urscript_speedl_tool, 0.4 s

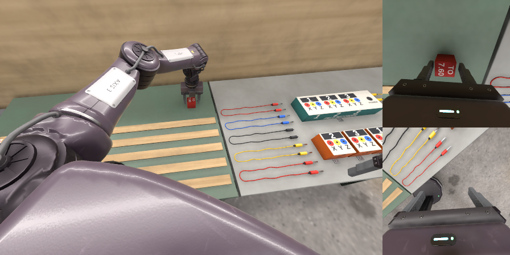R 484 394 87, 0 100 0, 90 0 -44, 110. L 1 616 574, 0 100 0, 100 0 5, 63. Base. Head 26 57. Camera 650, 0 84 54, 100 0 0

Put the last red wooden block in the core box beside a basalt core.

speedl(in_tool([0.000, 0.000, 0.000, 0.00, 0.00, 0.00]), a=5) # right
rq_move(0) # right
speedl(in_tool([0.000, -0.001, 0.002, 0.00, 0.00, 0.00]), a=5) # left
rq_move(186) # left
set_base([0.000, 0.000, 0.000])
set_head([0.00, 0.00])
